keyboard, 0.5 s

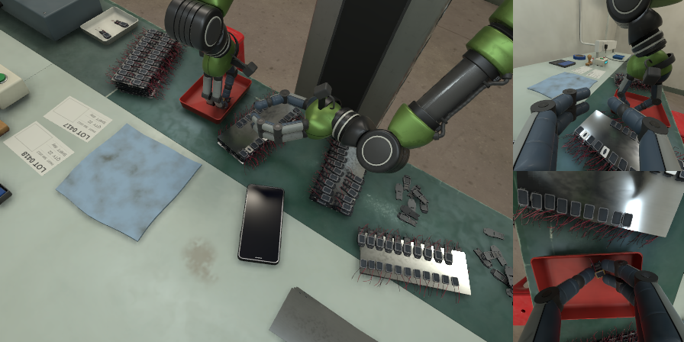R -26 593 579, 6 100 -4, -45 -1 -89, 9, tips 0 -14 144, 12 12 146, -12 13 146. L 52 508 460, -97 17 16, 16 0 99, 24, tips 0 21 146, 12 -20 146, -12 -20 146. Camera 621, 7 84 54, 100 -9 0

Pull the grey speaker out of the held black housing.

R> r6 e1 x9 index 0 -1 -1 L> x8 thumb 0 -6 0 index 0 5 0 middle 0 5 0
